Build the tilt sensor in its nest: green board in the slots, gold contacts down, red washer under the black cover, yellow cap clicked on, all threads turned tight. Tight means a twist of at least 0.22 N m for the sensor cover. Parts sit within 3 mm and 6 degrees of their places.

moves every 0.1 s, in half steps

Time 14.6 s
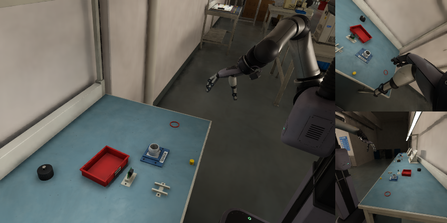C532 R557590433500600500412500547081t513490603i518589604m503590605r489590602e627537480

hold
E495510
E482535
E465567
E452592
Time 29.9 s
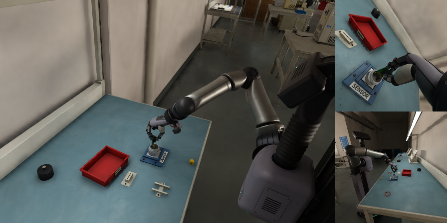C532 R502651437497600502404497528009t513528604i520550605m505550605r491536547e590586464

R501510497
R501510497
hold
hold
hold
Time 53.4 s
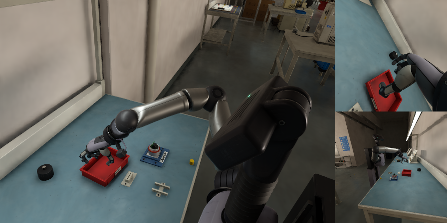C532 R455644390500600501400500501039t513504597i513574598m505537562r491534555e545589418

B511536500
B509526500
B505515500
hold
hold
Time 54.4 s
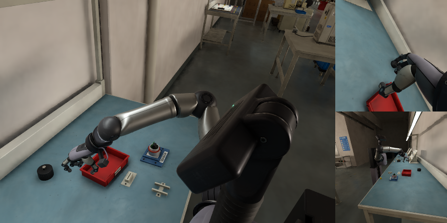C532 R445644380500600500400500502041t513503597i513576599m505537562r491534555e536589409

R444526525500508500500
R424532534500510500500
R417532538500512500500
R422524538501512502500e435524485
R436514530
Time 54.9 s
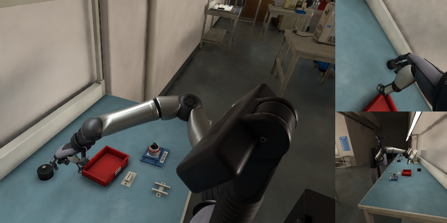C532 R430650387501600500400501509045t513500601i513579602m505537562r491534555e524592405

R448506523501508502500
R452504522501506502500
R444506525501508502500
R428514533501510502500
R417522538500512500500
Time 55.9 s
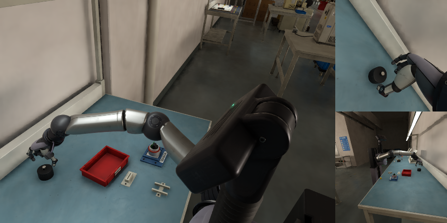C532 R404657400500600500402500521045t513500601i513579602m505537562r491534555e501605395

hold
hold
hold
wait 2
R501496497
R501494497
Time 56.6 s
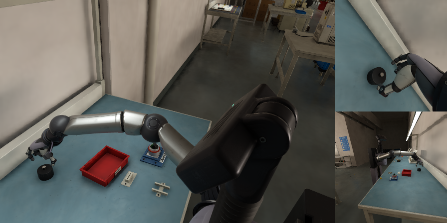C532 R403658400500600500402500522045t513500601i513579602m505537562r491534555e500606394

hold
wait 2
R502498499
Rt500499501i501502501m500500504
Rt500496503i503505503m499503519
Rt500493503i505508503m499523537
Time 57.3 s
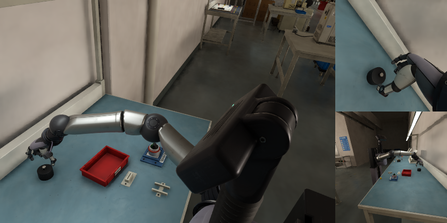C532 R403657400500600500402500522046t513499601i513580602m505536565r491534555e500605394

Rt501492502i505507502m500544538
Rt500494500i504504500m501548523
Rm501531506
Rm501516500
Ri501502499
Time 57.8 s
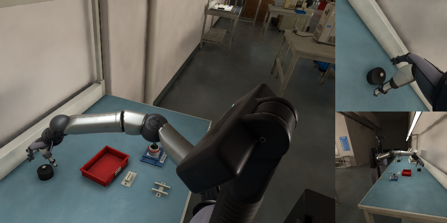C532 R403657400500600500402500522081t513490603i519586605m505586605r491534555e500605394

R501500497t500504501i501497500m500495500
R501510497t500510501i501496500m500490499
R502524496t500508501i500498500
R503534498t500506500i500501499m500496500
R503538498i500503498e501520509
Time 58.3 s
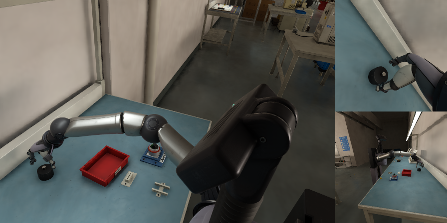C532 R403661400500600500402500521068t513499605i520579607m505579605r491534555e500606395

R503534498i500503498
R501530497t500503500i500507498m500498500
R502524499t500510501i500503500m500495500r500500499
R501520497t499500500i501503498m500500499r500500501
Rm500502500
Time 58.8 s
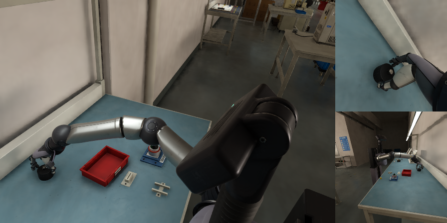C532 R403668400500600500402500522061t513505605i520581606m505576605r491534555e500610396

R501504497i500499499m500503500r500500501
Rt500499500i500500499m500500501
Rt500504500i500496500m500495500
Ri500495500
Rt500504500i500494500m500495500
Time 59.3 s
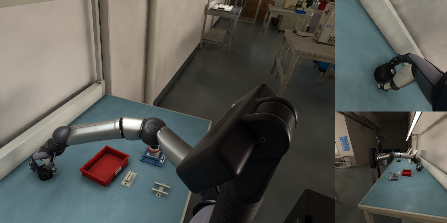C532 R403668400500600500402500522059t513504605i520577605m505574605r491534556e500610396

Rt500504500i500495500m500495500
Rt500504500i500495500m500495500
Rt500504500i500494500m500495500
Rt500504500i500495500m500495500
Rt500504500i500495500m500495500
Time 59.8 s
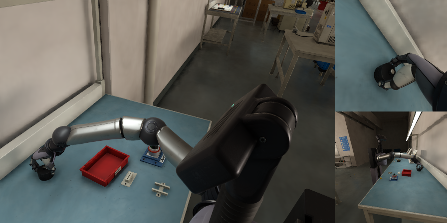C532 R403668400500600500402500521048t513508605i520570605m505569605r491534556e500610396

Rt500499500i500495500m500501500
Ri500495500m500501500
Rt500504500i500499500m500497499
Rt501514499i499496500m500493499r500500498
Rt501522497i499493499m500489498
Rt501523496i499490498m500489497r500500497
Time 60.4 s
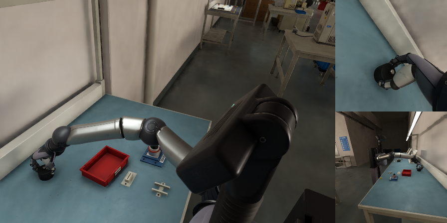C532 R403668400500600500402500521045t513510605i520567605m505567605r491534554e500610396

Rt501523496i499488498m500487497
Rr500500498
Rr500500498
Rr500500498
hold
Rr500500498
R502496499
R502486499
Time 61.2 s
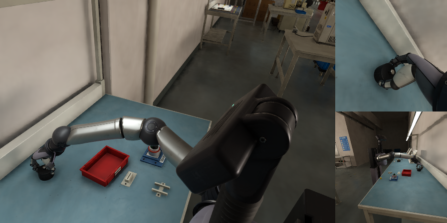C532 R403668400500600500402500521044t513510605i520566605m505567605r491534550e500610396

R502472499r500501498
R507462500500496500500
R518456502500492500500
R539450512500480500500
R562440521500466500500r500501499
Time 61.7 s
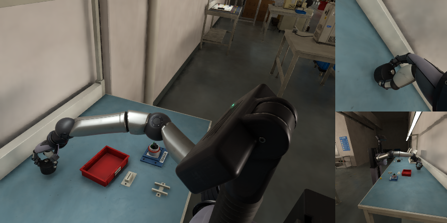C532 R407660402500600500401500514044t513510605i520566605m505567605r491535548e503606398

R591436533500450500500
R613436540500438500500
R619448541500434500500
R611466537500438500500
R589482530500448500500e570530540
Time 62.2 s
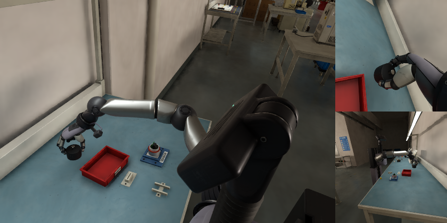C532 R428650410500600501403500475044t513510605i520566605m505567605r491536547e524606412

R570492523499460498500
R559496521499466498500
R561498520499466498500
R583498527500454500500
R605498536500442500500
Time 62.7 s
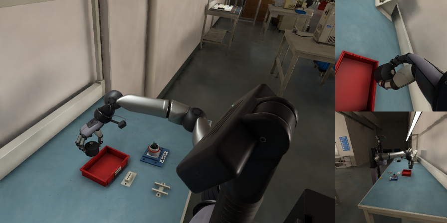C532 R445649416500600500417500444044t513510605i520566605m505567605r491536547e534611417

R617498542500436500500
R616498541499436498500
R597498534499444498500
R577498526499456498500
R561498519501466497500
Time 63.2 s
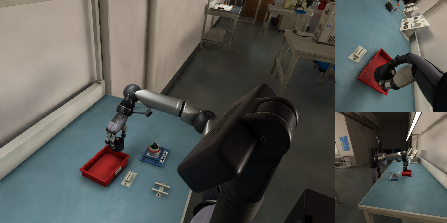C532 R467649424499600500447499415044t513510605i520566605m505567605r491536547e545614420

R557500520501468497500
R573500526502458499500
R594500533502446499500
R616500541500436500500
R621502542499434498500
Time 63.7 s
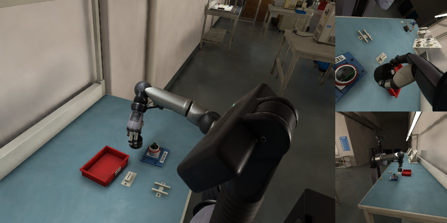C532 R483649430499600500476500403044t513510605i520566605m505567605r491536547e551615420

R608502536499440498500
R586502529501452497500
R559502521502466499500e516490499
R538500513502478499500e512484497
R521498506502488499500e509486496
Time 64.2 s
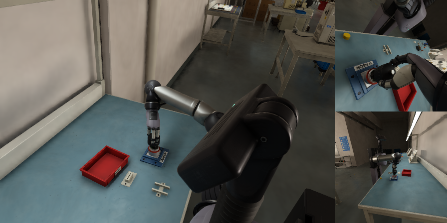C532 R501650437499600500511500401044t513510605i520566605m505567605r491536547e556615420

R510498501e503490498
Re500496500
hold
hold
hold
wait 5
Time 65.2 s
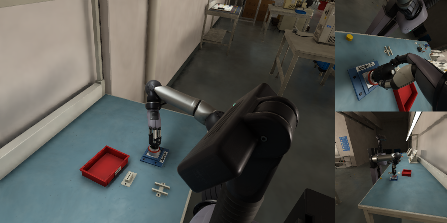C532 R502650437500600500513500401044t513510605i520566605m505567605r491536547e557614420

R500506500
R500514500
R502524499
R501528497
R501524497
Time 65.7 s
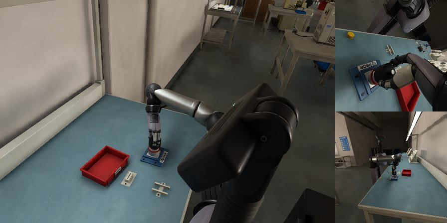C532 R502654437500600500513500401044t513510605i520566605m505567605r491536547e557615420

R499518498
R499512498
R499510498
hold
hold
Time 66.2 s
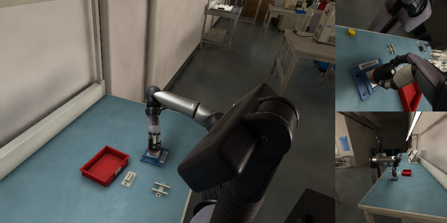C532 R502657437500600500513500401044t513510605i520566605m506567605r491536547e557616420

R501502497500514500500
R501502497500532500500
R499502498500560500500
R499502498500584500500
R499502498500610500500
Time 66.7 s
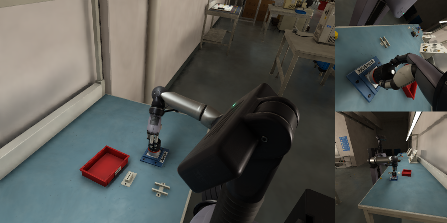C532 R502657437500600501476501403044t512510605i520566605m506567605r491536547e563618420

R499502498498630501500
R499502498498640501500
R498504501498646501500
R498504501498646501500
R498504501498646501500
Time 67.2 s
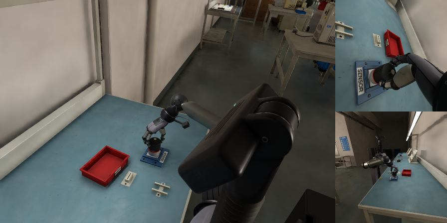C532 R502657437501600500404501472044t512510605i520566605m506567605r491536547e584631413

R498502501501646502500
R498502501501646502500t503523496i499490499m499488497
R500504500501646502500
R500504500501646502500
R500502500501648502500
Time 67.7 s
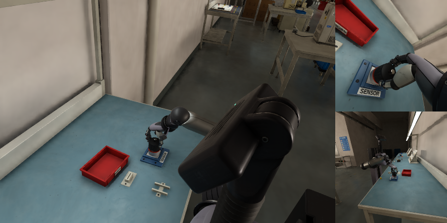C532 R502657437501600500431501572044t512510605i520566605m505567605r491536547e590635409

R500502500501648502500
R501502502501648502500
R500504500502644499500
R500502500502626499500
R500502500502604499500
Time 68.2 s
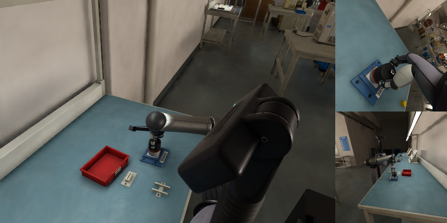C532 R502657438499600500526501597044t513510605i520566605m505567605r491536547e573623418

R499504498502588499500e431450512
R501504497499592498500e433430504
R502502499499612498500e422408494
R502502499499626498500e419406487
R502502499501624497500e422416480
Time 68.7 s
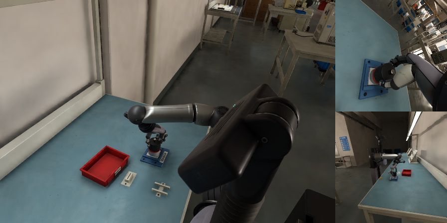C532 R502657438500600499587501550044t513510605i520566605m505567605r491536547e557608418

R502502499502604499500e438434479
R502502499502580499500e453452481
R502502499500552500500
R502502499500528500500
R502502499500512500500
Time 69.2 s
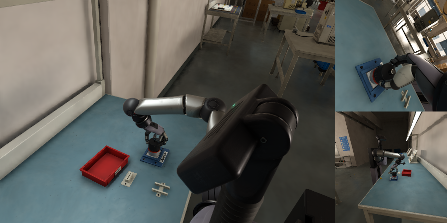C532 R502657438500600500600500505044t513510605i520566605m505567605r491536547e548598415

hold
hold
R500500500500498500500t502518497i499491499m500490498e498492497
R499498498500494500500t501507500i500497500m500496500e496486493
R499498498500484500500t500499500i500501500m500501500e498478489
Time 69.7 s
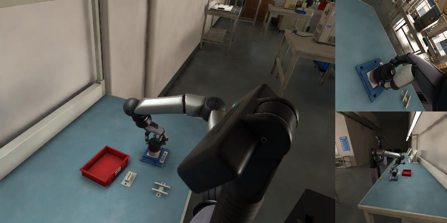C532 R502657438500600500600500506045t513509605i520566605m505567605r491536547e548597415

R498498497500472500500t500498500i500502500m500502500e500472486
R498500497500446500500t499497500i500503500m500503500e508462480
R498498497500422500500t499496500i500504500m500504500
R501498497500394500500t500493500i500509500m500508500r500499503
R502498499500380500500t500495500i500507500r500499504e579506500
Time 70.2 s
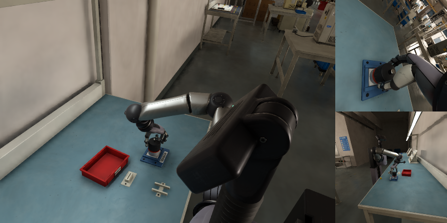C532 R502657438500600500583500556059t513503605i520574606m505574605r491535548e551591411

R501498497502392499500t500498500m501504500r500499504
R498498497502416499500r500499505
R498498497502436499500r500499504e555526504
R498500497500442500500r500499504e563564518
R499500498500442500500e570622533
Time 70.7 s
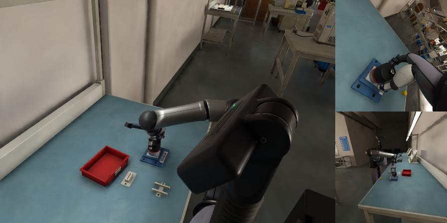C532 R502657437500600500536500593062t512502605i520576606m506576605r491534555e566596413

R499500498498434501500
R499500498500426500500
R502498499500420500500e551688497
R501500497501406502500e548654475
R503500501500386500500e560614460
